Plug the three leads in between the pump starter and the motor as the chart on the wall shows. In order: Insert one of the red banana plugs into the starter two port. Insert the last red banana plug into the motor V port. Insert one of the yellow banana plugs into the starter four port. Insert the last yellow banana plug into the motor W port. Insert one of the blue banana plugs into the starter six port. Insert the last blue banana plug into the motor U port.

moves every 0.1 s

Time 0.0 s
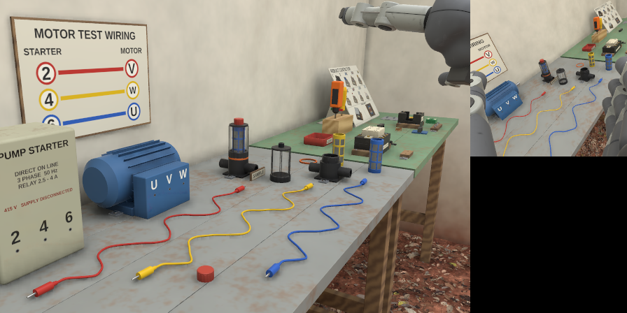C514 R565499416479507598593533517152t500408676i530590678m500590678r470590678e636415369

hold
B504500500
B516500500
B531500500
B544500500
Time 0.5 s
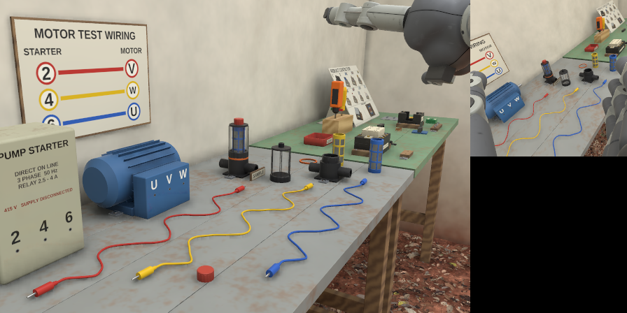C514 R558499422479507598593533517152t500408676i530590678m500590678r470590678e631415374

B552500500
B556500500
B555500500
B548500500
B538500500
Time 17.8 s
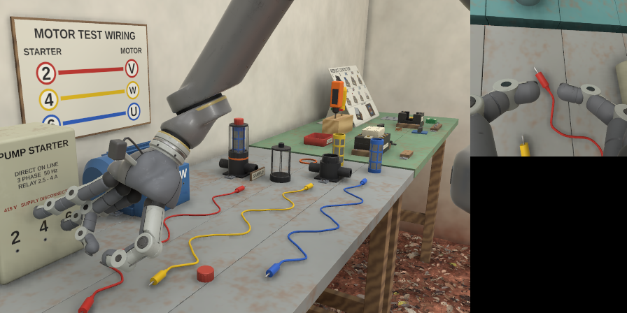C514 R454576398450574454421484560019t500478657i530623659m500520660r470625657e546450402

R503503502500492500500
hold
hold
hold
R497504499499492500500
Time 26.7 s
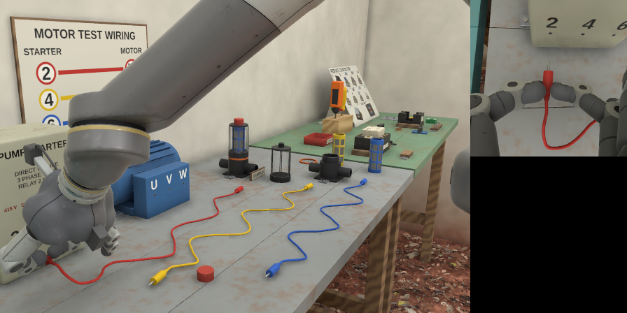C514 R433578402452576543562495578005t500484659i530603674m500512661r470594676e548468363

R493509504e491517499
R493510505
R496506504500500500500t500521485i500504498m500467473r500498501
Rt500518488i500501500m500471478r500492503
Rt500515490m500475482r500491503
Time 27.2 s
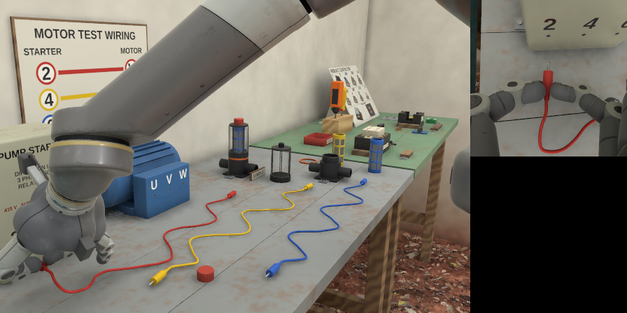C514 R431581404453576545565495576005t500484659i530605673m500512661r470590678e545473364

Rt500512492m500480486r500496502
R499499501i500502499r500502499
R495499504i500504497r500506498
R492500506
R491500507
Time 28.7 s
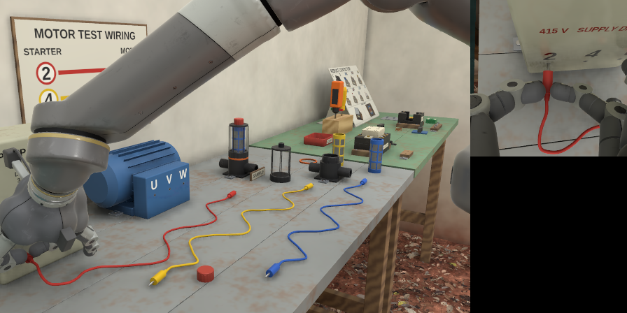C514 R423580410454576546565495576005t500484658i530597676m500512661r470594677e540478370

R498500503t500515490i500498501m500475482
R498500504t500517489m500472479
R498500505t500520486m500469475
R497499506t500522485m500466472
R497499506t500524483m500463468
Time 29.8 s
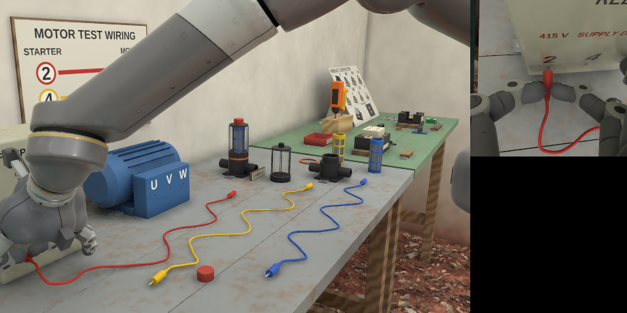C514 R422581411453576545565495576005t500484658i530595676m500512661r470594677e539478371

R499499507
R499500508
R499500508
hold
hold
hold
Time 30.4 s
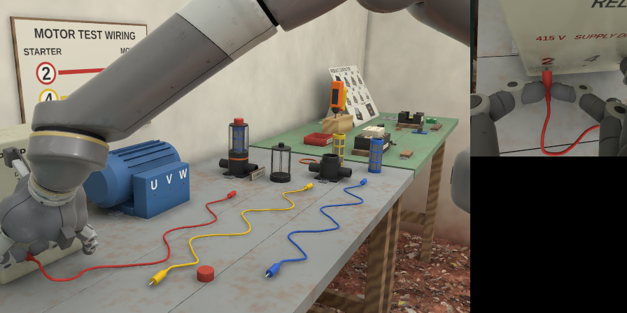C514 R422580411453576545565495576005t500484658i530595676m500512661r470594677e539478371

Rt500519488m500469477
R500499506t500507496m500488493
R501499505t500499500m500501500
R502500505t500498500m500502500
R502500503t500496500m500504500
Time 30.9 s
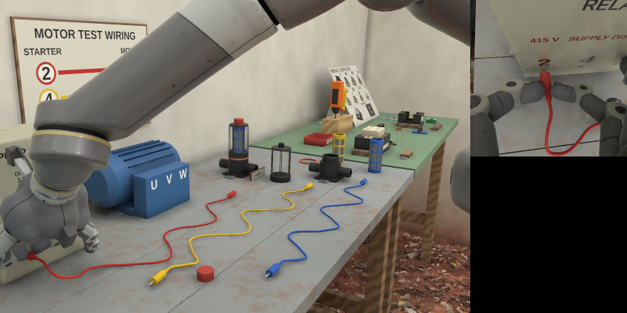C514 R423580413453576545565495576007t500482658i530595676m500513661r470594677e539477371

R503501501t500495500m500505500
R506503496t500494499i500515492m500506499r500515492
R509504492t500501499i500530480m500493498r500531480
R507506493m500493499
R503508498t500502500i500517487m500494499
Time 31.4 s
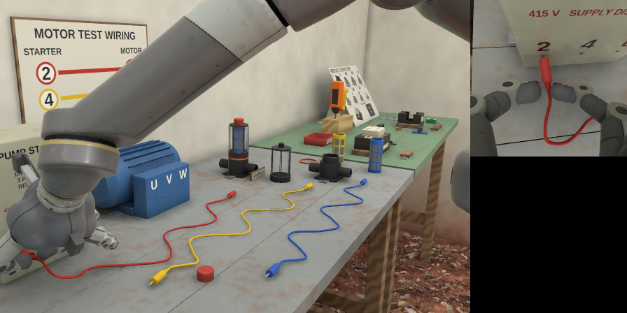C514 R426583410454576546566495575008t500480658i530621660m500511660r470622660e541477369

R500506501m500495500
R499502501m500495500
R499499500m500495500
R499499500t500504499i500499501m500496498r500499500
R499499501t500512495i500495505m500485490r500495504
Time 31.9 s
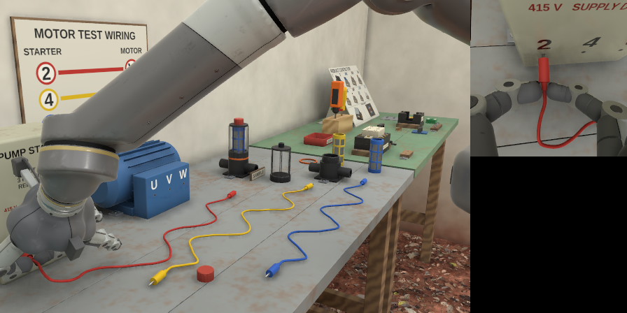C514 R425584410454576546565495575003t500481658i530624657m500507660r470623658e540478368

Rt500516492i500493506m500479485r500493506
Rt500515492i500493506m500479485r500492506
Rt500514492i500492506r500492506
Rt500513493i500492506m500480487r500492506
Rt500511494i500492506m500482489r500492505
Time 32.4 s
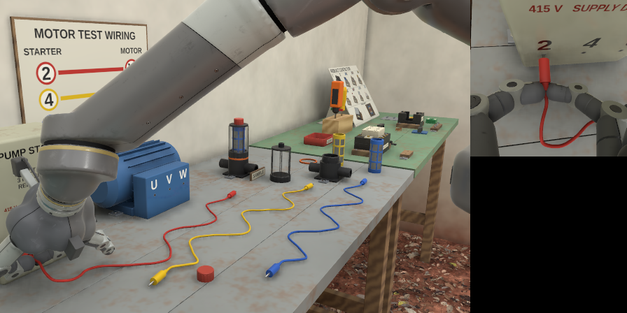C514 R425584410454576546565495575000t500484657i530613666m500506659r470613666e540478369

Ri500492505r500492505
Ri500492505r500492505
Rr500492505
R499499501t500514493i500494504m500479486r500492505
Rt500516491i500495503m500475483r500492504
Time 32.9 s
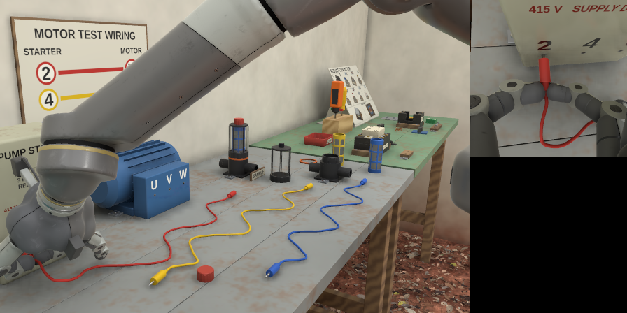C514 R425584410454576546565495575000t500484657i530603673m500507659r470600674e540478369

Rt500518489m500472479
R499499503t500521486i500499500m500468474r500496502
R497499505t500523484m500465470r500497501
R495499506i500499500
R494499508t500522486i500497501m500466472
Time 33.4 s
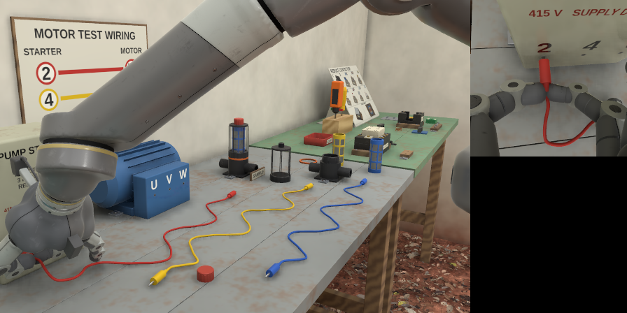C514 R425583411454576545565495576000t500486655i530600674m500506658r470594676e540478369

R493498510i500496502
R492498511i500496502
R490498512
R490498514
R490497515
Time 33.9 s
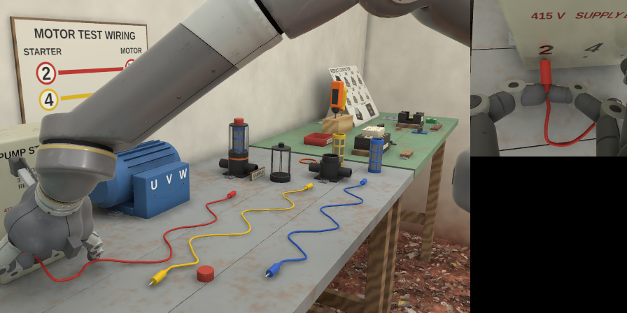C514 R424584411453576545564495576000t500486654i530596676m500506656r470594676e539479370

R489497516t500520489i500499500m500467476
hold
R489496516
hold
R489496517
hold
R489496517
hold
R488496516
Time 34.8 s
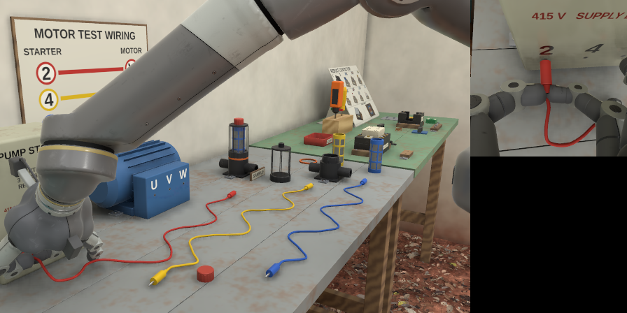C514 R424584411452576545564495577000t500486653i530595676m500506656r470594676e539479370

R486497517
R486497517
R485497517
hold
hold
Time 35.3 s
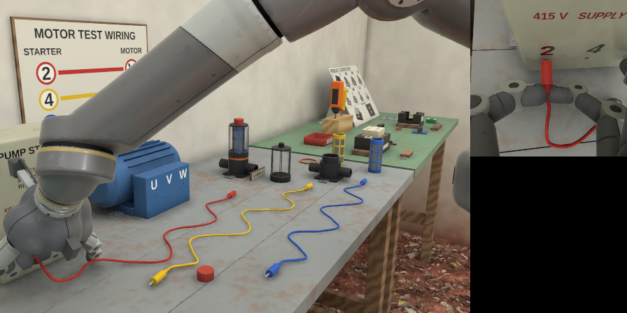C514 R423584411452575545564495576000t500487652i530595676m500506655r470594676e539480370

hold
R485497517
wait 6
R485497517
R485498517
hold
hold
hold
hold
hold
R485497517
hold
hold
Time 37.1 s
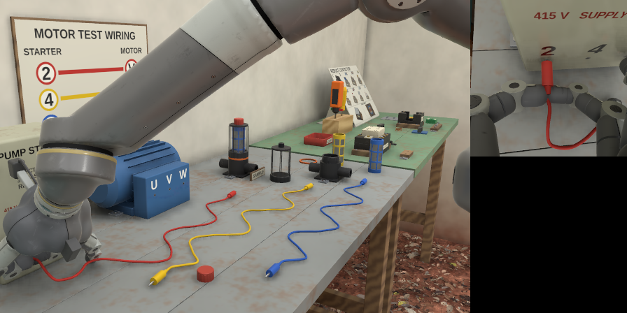C514 R423584411452575545564495576000t500488652i530595676m500506655r470594676e539480370

R489498513
R494499508
R499499503
R502500500
R502501500
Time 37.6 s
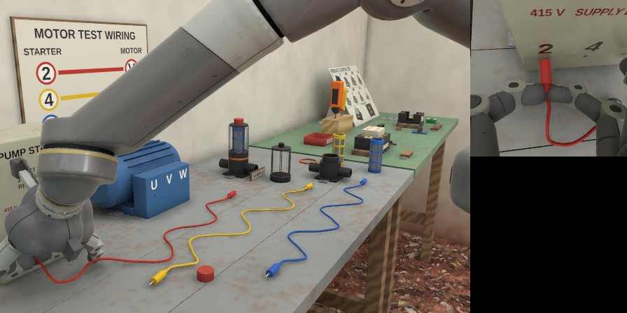C514 R424584411453575546565495576000t500486654i530595676m500506657r470594676e540479368

R500501500m500466475
R500500499m500466474
R500500499500500500500t500521488
Rt500520488i500499500m500468475
R500500500t500517491i500495502m500472480r500496502
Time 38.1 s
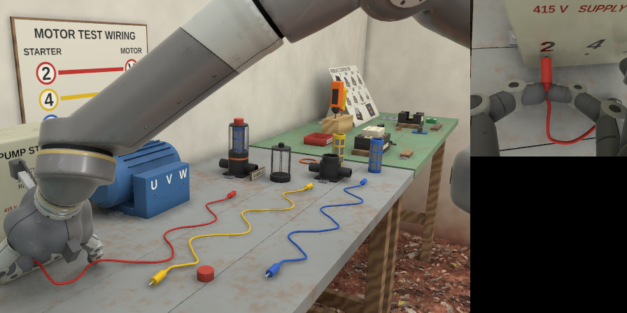C514 R424584410453575546565495576000t500486655i530594676m500506658r470594676e540480368

Rt500514493i500492503m500475484r500491503
R500500501t500511495i500492503m500480488r500492503
R500500502t500509496i500498501m500483490r500498501
R499500503t500511495i500503499m500481488r500504499
R497499505t500513493i500506498m500477485r500506498
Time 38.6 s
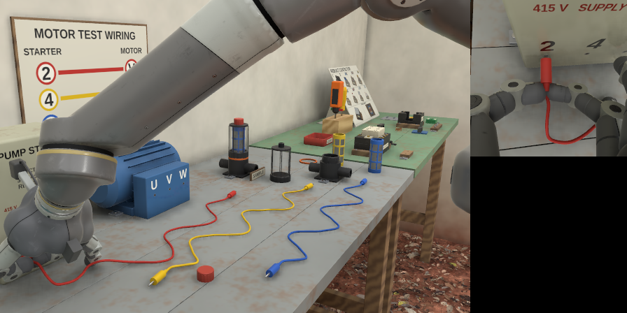C514 R424584410453576546565495576000t500486656i530589678m500506659r470590678e540480368

R496499507t500516491m500474481r500505498
R495498510t500518489i500504498m500471478
R493498512t500520488m500468475r500502499
R492498513t500521487m500466473
R492499514
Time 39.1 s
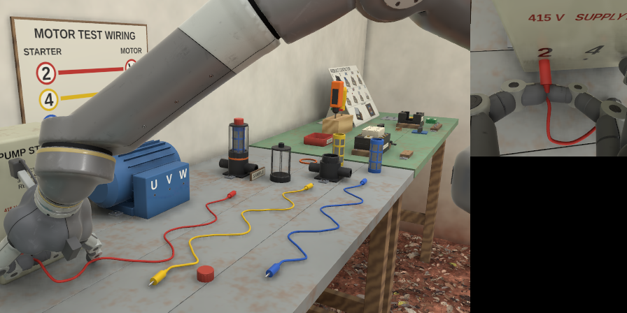C514 R423585412453576545565495576000t500487654i530594676m500506657r470594677e539480370

R491497515
R490496517r500501500
R489496518t500520489
R488495519m500467475
R488495520
hold
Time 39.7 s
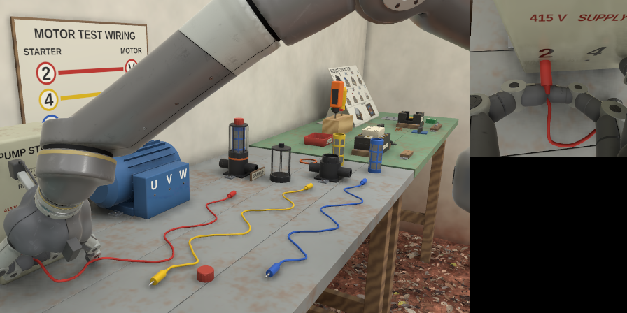C514 R423585412452575545564495577000t500487653i530594676m500506656r470595677e539480370

hold
R488495518
R489496515
R491496512
R493497510
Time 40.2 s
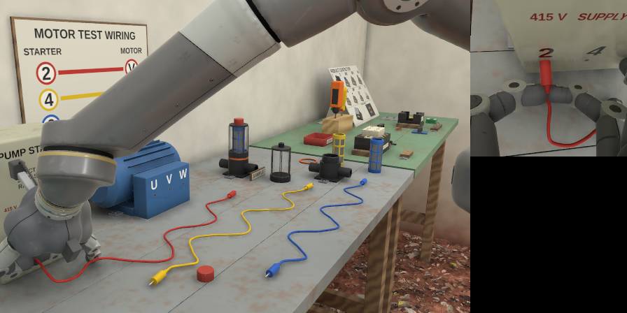C514 R423585412452575546564495577000t500487653i530594676m500506656r470595677e539481369

R494497507
R496497506
R498498505
R500498502
R502499500
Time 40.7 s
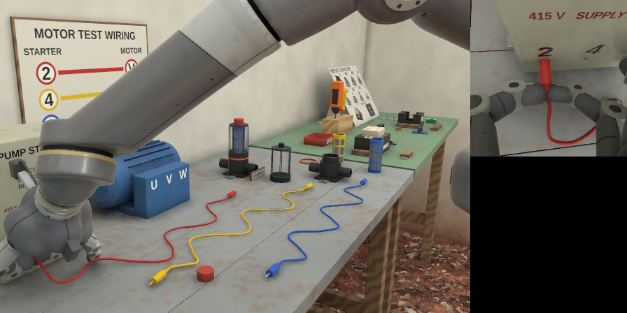C514 R423585412452575546565495576000t500487654i530594676m500506657r470595677e539480369

R503500498m500466474
R503500497m500468476r500499500
Rt500517491i500498501m500471480r500497501
Rt500518490i500499501m500470478r500499500
Rt500520487m500467473
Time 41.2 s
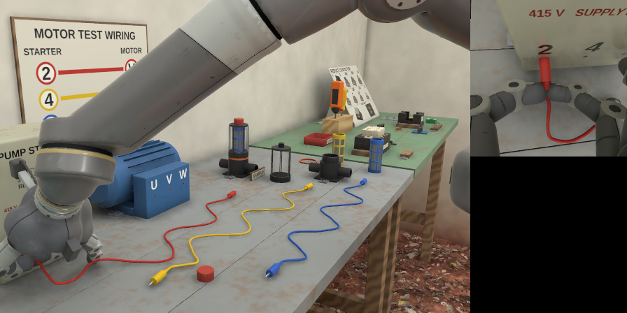C514 R424585411453576546565495576000t500486656i530593677m500506659r470593677e539480369

Rt500522486i500501500m500466471
R502500499t500519488i500504498m500469475r500504498
R501500499t500507495i500515492m500486489r500515492
R501500500t500494501i500522487m500508499r500522488
R501499500t500489502i500522486m500516501r500523486
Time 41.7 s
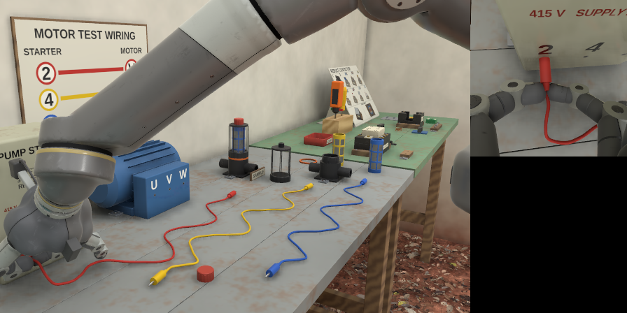C514 R424585411453576546565495576001t500484656i530610668m500509658r470610668e539480369

Rt500488502i500516489m500518501r500518487
R500499500i500512491m500513502r500511491
R502492500t500496501m500505501
R505481498
R511471502m500499500
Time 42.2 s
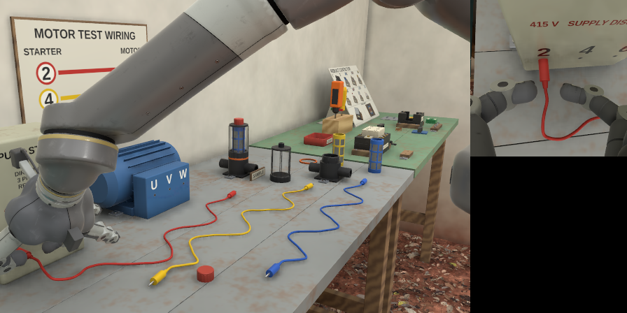C514 R425579411453575546565495576026t500474658i530624658m500524660r470624657e541477368

R518466510t500501500m500499500
R525473523
R529486535
R531497541
R532501543500501499500
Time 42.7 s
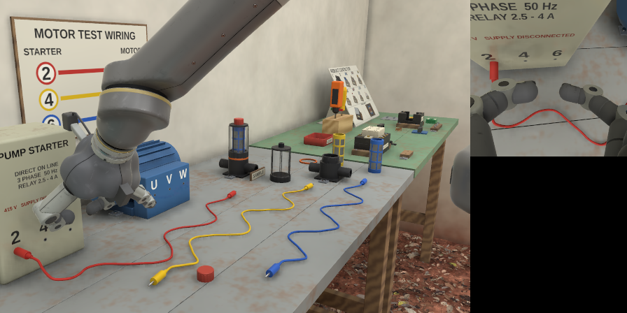C514 R441570427453576545565495576024t500475658i530624658m500523660r470624657e549460370

R532502542501505499500
R532503542501510499500
R531504541501513498500
R531503542501514498500
R531503542502515498500
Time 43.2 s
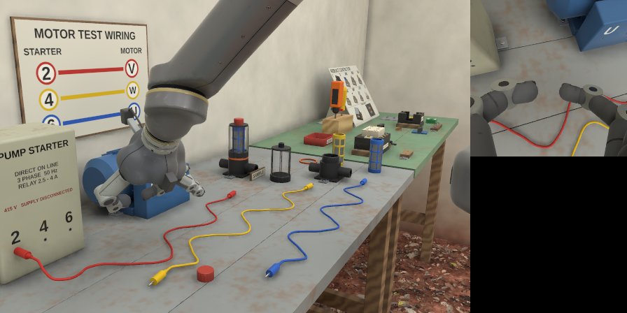C514 R459571450465576555579493561024t500475658i530624658m500523660r470624657e550457372

R531504542502515498500
R531504541501515498500
R531503542501514498500e492509504
R531503542502514498500e491511504
R530504541502514498500
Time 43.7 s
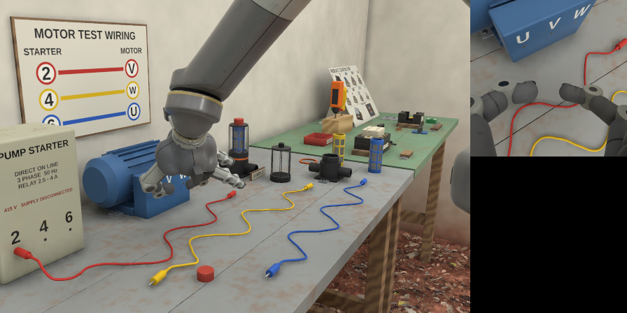C514 R477574473484575564592488537024t500475658i530624658m500523660r470624657e546461375

R531504542501515498500
R531504543501514498500
R530504541502513498500
R528504539502513499500
R526505535501512499500
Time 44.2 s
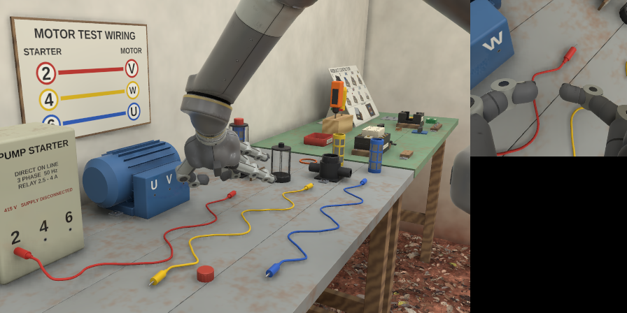C514 R494576495503574567598485512024t500475658i530624658m500523660r470624657e540466383

R523504531501511499500
R518503525501507499500
R514503519500503499500
R509502512e498497510
R504500505e500497505
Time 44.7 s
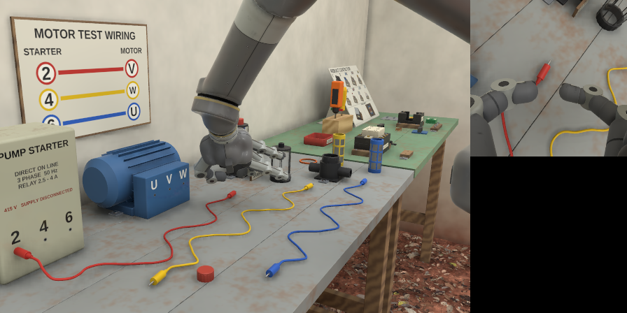C514 R503578506510574567599484503024t500475658i530624658m500523660r470624657e536468391

Re500500500
hold
hold
R500507507501497500500t500499500m500501500
R501514514501493500500
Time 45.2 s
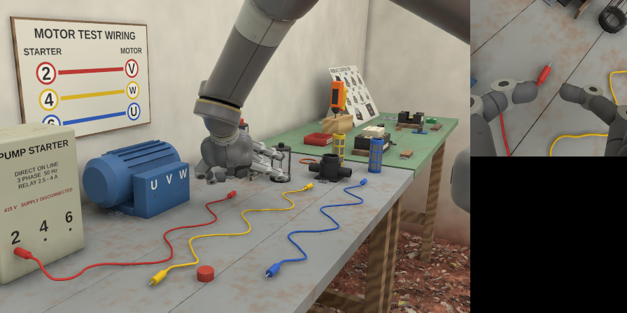C514 R503580507508573568598484506025t500475658i530624658m500523660r470624657e536469391

R501519517500491501500
R501521516500491501500t500499500
R501520512500494500500
R500518507
R500513504
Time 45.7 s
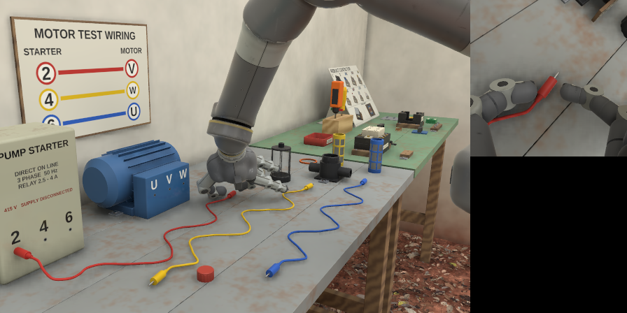C514 R503590514501573568597484516026t500474658i530624658m500524660r470624657e532474398

R500509502
hold
hold
Rt500503501m500496500
Rt500504501m500495500
Rt500504501
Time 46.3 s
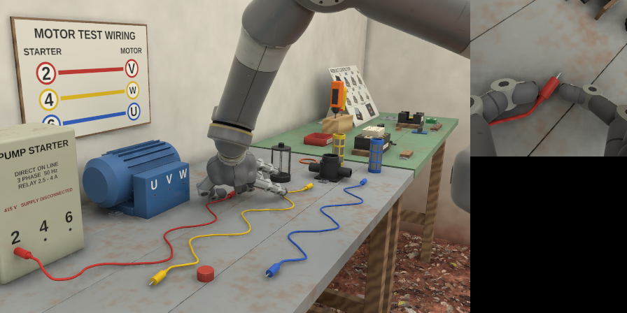C514 R502591514500573568597485516021t500476657i530624658m500521660r470624657e531476399

Rt500504501m500495500
Rm500495500
Rt500503500m500495500
Rt500503500m500499500
Rt500501499i500500499m500496498
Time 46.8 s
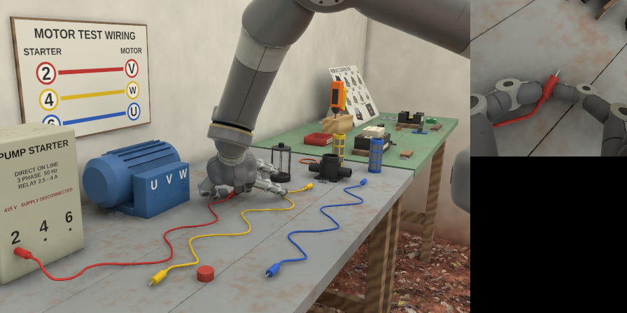C514 R502591514500573568597485517012t500481658i530624658m500515660r470624657e531476399

Ri500499501r500497503
Rt500502499i500498501m500495498r500495504
Ri500499500
Rr500498502
Rt500502500i500497502r500497502
